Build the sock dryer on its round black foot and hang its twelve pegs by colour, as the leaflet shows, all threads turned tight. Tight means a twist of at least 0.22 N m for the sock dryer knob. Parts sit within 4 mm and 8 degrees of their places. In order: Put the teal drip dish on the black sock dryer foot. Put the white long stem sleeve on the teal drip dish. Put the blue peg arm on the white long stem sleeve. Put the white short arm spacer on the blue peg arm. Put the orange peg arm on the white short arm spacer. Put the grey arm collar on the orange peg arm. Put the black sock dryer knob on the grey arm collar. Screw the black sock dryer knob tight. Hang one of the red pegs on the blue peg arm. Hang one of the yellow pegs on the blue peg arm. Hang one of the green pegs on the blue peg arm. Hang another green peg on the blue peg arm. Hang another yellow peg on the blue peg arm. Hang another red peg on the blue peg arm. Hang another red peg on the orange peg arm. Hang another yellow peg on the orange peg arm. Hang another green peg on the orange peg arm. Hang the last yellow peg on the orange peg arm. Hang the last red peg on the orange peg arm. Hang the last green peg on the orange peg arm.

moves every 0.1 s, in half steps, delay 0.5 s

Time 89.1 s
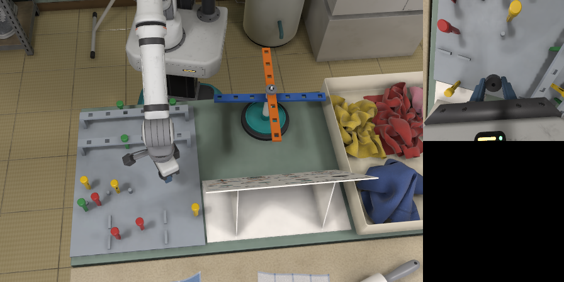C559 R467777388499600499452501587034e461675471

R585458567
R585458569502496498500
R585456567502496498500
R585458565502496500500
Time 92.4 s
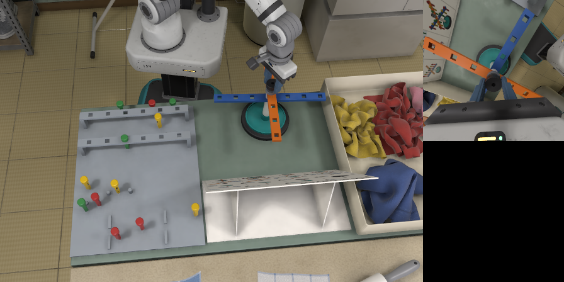C559 R544753448501600500442501581034e482660508

R500502498500614500500
R500502498500606500500
R500502498500570500500
R500502498500530500500
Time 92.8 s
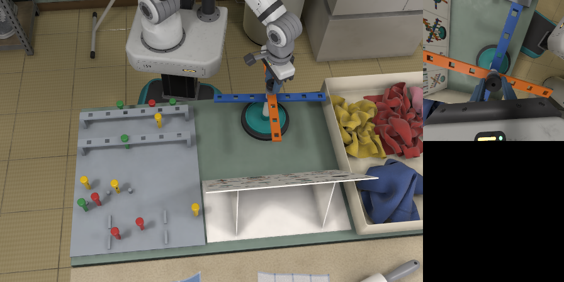C559 R544753448501600500458500591034e482660508

hold
hold
R500502498500500500512
hold
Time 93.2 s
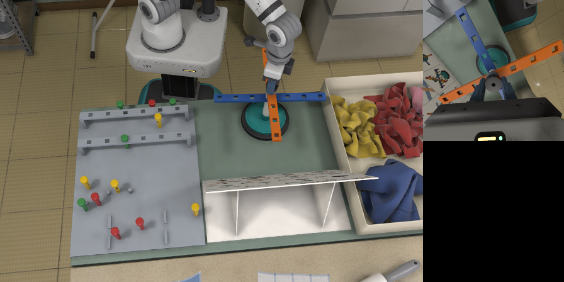C559 R544753448501600500542500591034e482660508

hold
hold
R498498502500492500500
R500500500500456500500
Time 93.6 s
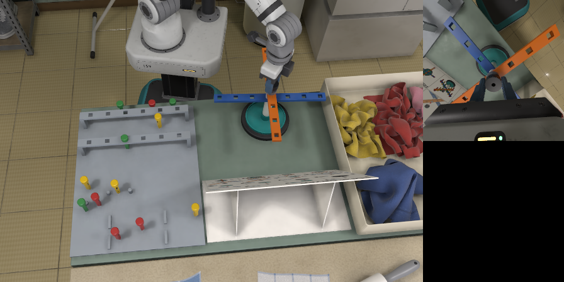C559 R544754448501600500554500584034e482660508

R500500500498416500500
R500500500498392500500
R500498502500386500500
R500498500500386500500
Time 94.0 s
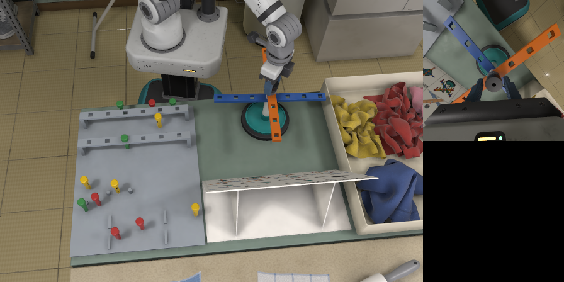C559 R544754447501600500554500584046e482660508

R500500500500386500500
R500500500500388500500
R500500500500388500500
R500500500500388500500
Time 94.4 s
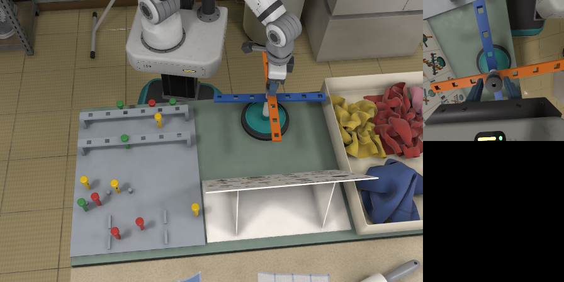C559 R544754448501600499498501600046e482660508

R500500500500386500500
R500500500500386500500
R500500500500386500500
R500500500500388500500
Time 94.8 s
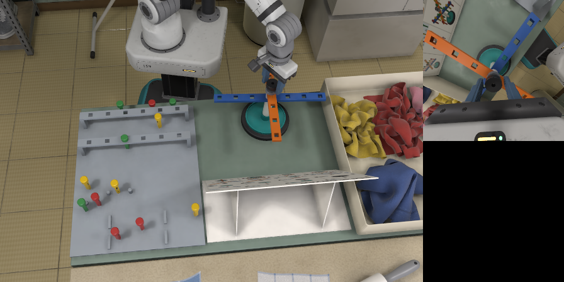C559 R544754448501600499428501569046e482660508

R498500500500388500500
R500500500498386500500
R500500500498386500500
R500498500500386500500
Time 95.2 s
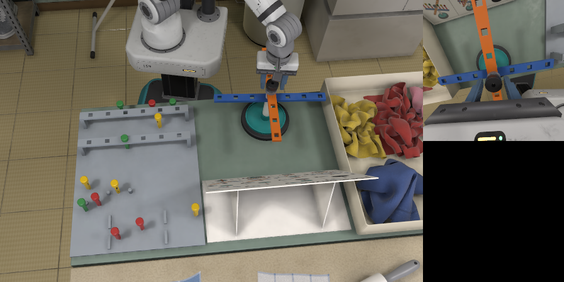C559 R544754447501600500400501496046e482660508

R500500500500388500500
R500500500500388500500
R500500502500388500500
R500498500500386500500
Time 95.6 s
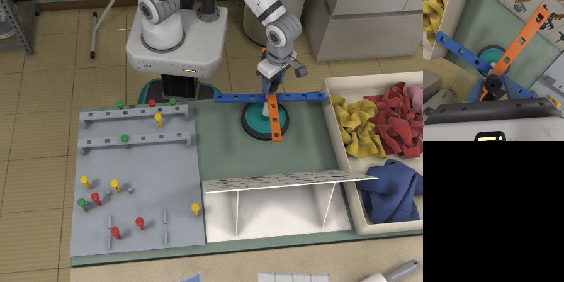C559 R544754447501600499433500426046e482660508

R500500500498386500500
R500500500498386500500
R500500500500388500500
R500500500500388500500
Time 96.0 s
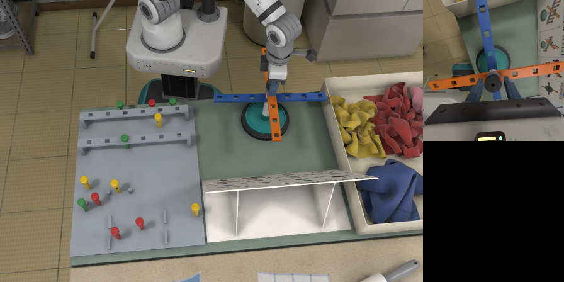C559 R544754447501600499495500400046e482660508

R500500500500394500500
R500498500500430500500
R500498500500472500500
hold
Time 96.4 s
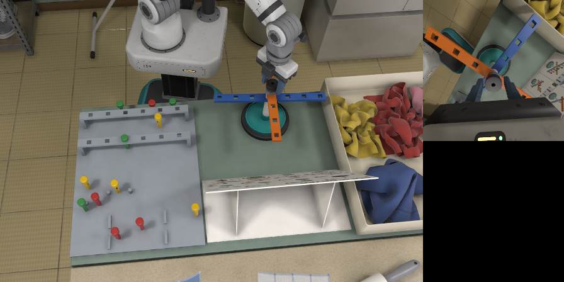C559 R544754448501600499575499434046e482660508

R498500500500500500460
R500500500500500500460
R500500500500500500460
R500500500500500500460
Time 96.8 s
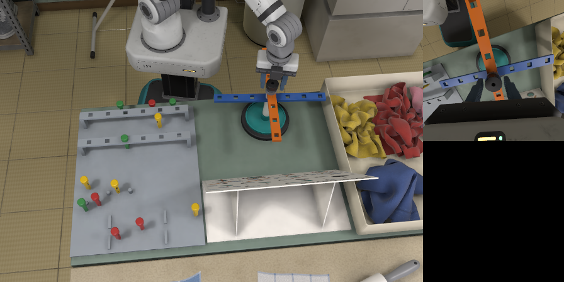C559 R544754448501600500599499487046e482660508

R500500500500500500465
hold
R500500500500508500500
R500500500500544500500
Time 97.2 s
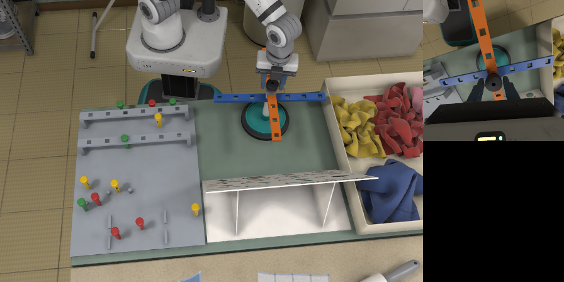C559 R544754447501600500599499489038e482660508

R500500500500586500500
R500500500500608500500
R500500500500612500500
R500500500500614500500
R500500500500614500500
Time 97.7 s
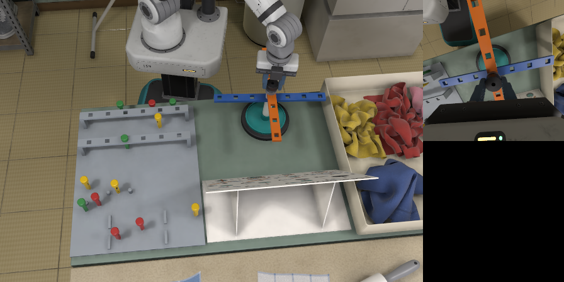C559 R544754447501600500599499487034e482660508

R502500500500614500500
R502500500500612500500
R502500498500612500500
R502500498500614500500
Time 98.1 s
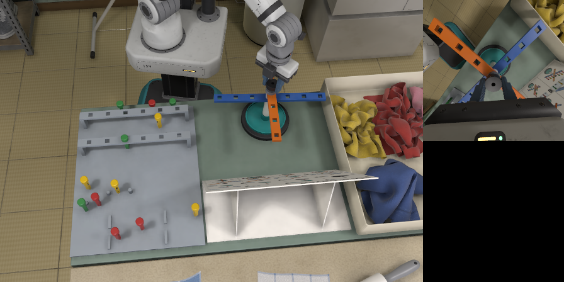C559 R544754447501600500577499436034e482660508

R502498498500614500500
R502498498500614500500
R502498498500614500500
R500498496500614500500
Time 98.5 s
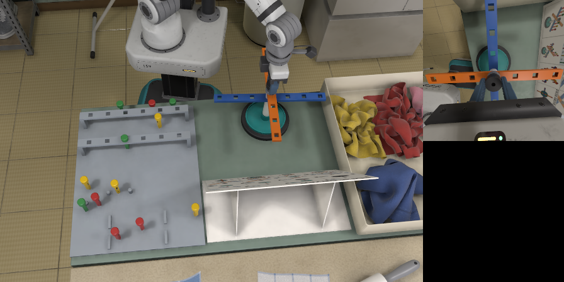C559 R544754448501600499498499400034e482660508

R500498496500612500500
R500498496500612500500
R500498496500614500500
R500498496500614500500
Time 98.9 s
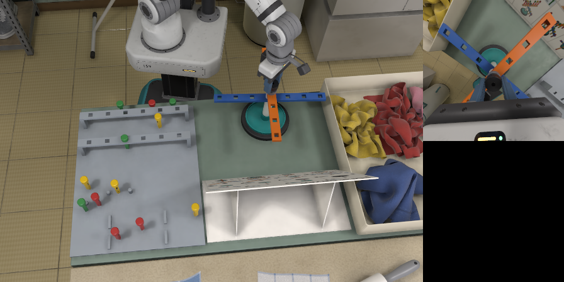C559 R544754448501600499427500432034e482660508

R498498496500614500500
R498498496500614500500
R498498496500614500500
R498498496500614500500
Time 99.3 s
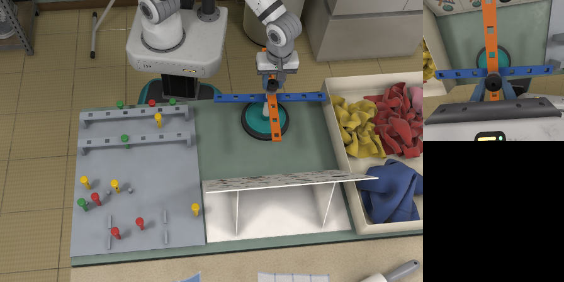C559 R544754448501600499400501494034e482660508

R498498498500612500500
R496498498500612500500
R496498498500614500500
R496498498500606500500
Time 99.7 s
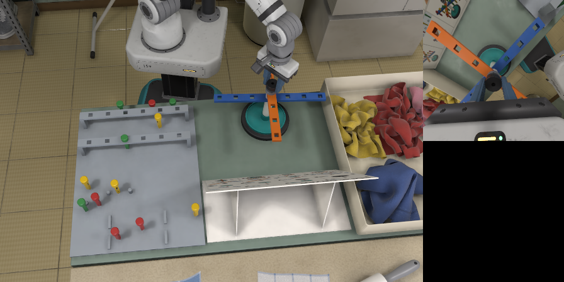C559 R544754448501600499426501567034e482660508

R496498500500570498500
hold
R498498500
R498498500502500500500
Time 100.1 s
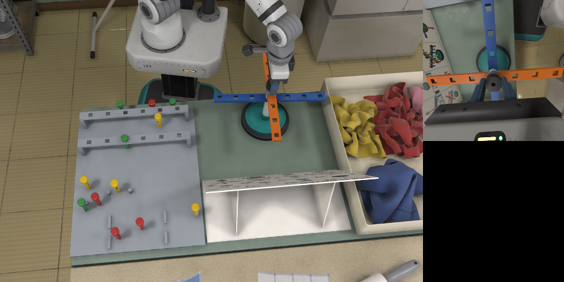C559 R544754448500600499496501600034e483660508

hold
hold
hold
R498498500500500500512
